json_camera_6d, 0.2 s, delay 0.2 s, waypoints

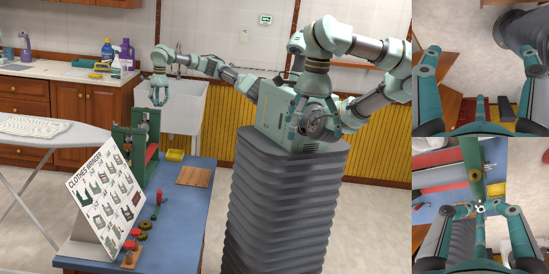R -231 -161 1897, -8 93 34, 70 -19 69, 12, tips 0 -13 145, 14 8 146, -12 7 145. L 261 -24 1024, -8 93 35, -37 -35 86, 142, tips 0 82 147, 71 -41 147, -71 -41 147. Base. Camera 840, 9 -93 -35
{"right": {"position": [-0.231, -0.161, 1.897], "rotation": [-0.707, -0.300, 0.641, 0.703, -0.190, 0.686], "gripper": 0.012, "thumb": [0.000, -0.013, 0.145], "index": [0.014, 0.008, 0.146], "middle": [-0.012, 0.007, 0.145]}, "left": {"position": [0.261, -0.024, 1.024], "rotation": [-0.925, 0.057, -0.375, -0.370, -0.354, 0.859], "gripper": 0.142, "thumb": [0.000, 0.082, 0.147], "index": [0.071, -0.041, 0.147], "middle": [-0.071, -0.041, 0.147]}, "base": [0.000, 0.000, 0.000]}

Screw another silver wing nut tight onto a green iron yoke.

{"right": {"position": [-0.232, -0.145, 1.901], "rotation": [-0.706, -0.303, 0.640, 0.700, -0.168, 0.694], "gripper": 0.000, "thumb": [0.000, -0.003, 0.141], "index": [-0.002, -0.001, 0.137], "middle": [0.001, 0.002, 0.138]}, "left": {"position": [0.261, -0.024, 1.024], "rotation": [-0.925, 0.056, -0.375, -0.370, -0.355, 0.859], "gripper": 0.142, "thumb": [0.000, 0.082, 0.147], "index": [0.071, -0.041, 0.147], "middle": [-0.071, -0.041, 0.147]}, "base": [0.000, 0.000, -0.001]}
